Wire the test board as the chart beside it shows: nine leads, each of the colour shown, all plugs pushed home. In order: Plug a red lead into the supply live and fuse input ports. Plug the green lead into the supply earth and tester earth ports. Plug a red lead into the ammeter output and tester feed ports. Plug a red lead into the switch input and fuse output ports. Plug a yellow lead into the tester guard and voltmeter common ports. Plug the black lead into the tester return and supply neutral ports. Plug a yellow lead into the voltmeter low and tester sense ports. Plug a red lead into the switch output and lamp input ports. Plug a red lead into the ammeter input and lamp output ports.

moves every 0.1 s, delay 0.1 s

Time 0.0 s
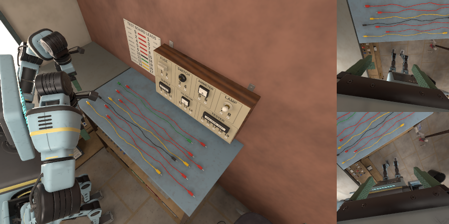C553 R421649343500600500552500415110e429632276 L388664415500600500552500414110e328646448

hold
B504498504
B514493515
B527486528
B538479540
B547475549
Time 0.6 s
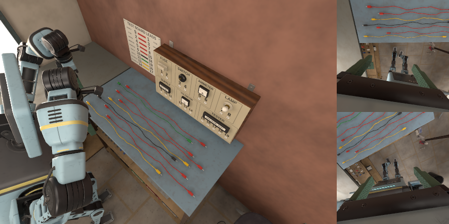C553 R427649349501600500557499418110e437631281 L390664419500600500557500418110e329646448

B551474553
B551475552
B546477548
B537481539
B525487527
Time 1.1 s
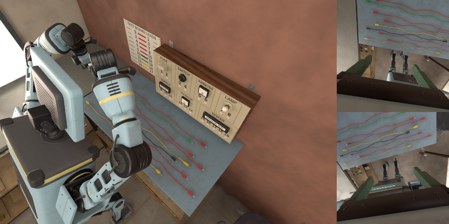C553 R452649371500600499572500430110e473632305 L402665432499600500571500430110e335646449

B512494514
hold
hold
hold
hold
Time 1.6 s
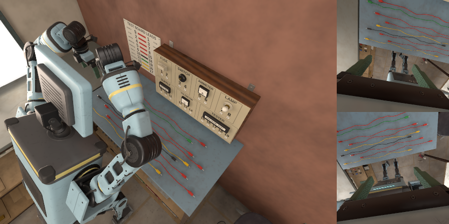C553 R454649375500600500574499433110e481631313 L402664434500600500574500432110e336646449

hold
hold
hold
R503504500501501499460 L500503502502500499500
R508509500502502497460 L502507504504499497500
